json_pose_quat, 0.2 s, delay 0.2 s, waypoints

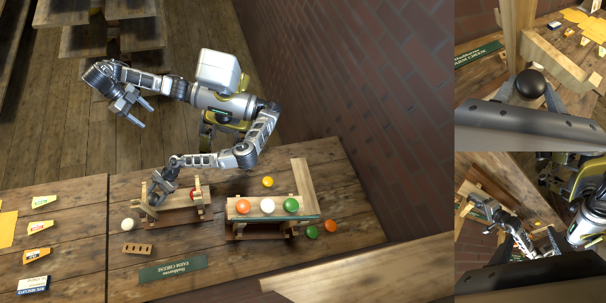R 299 -244 395, 2 60 -80, -100 0 -3, 69. L 545 -171 142, 74 -35 -57, -45 -89 -3, 57. Base. Camera 693 168 1119, -43 -9 -90, -28 96 4
{"right": {"position": [0.299, -0.244, 0.395], "rotation": [0.235, -0.675, 0.665, 0.215], "gripper": 0.069}, "left": {"position": [0.545, -0.171, 0.142], "rotation": [0.092, 0.862, -0.210, 0.453], "gripper": 0.057}, "base": [0.000, 0.000, 0.000]}

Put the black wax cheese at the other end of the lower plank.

{"left": {"position": [0.547, -0.171, 0.140], "rotation": [0.093, 0.862, -0.210, 0.452], "gripper": 0.051}}
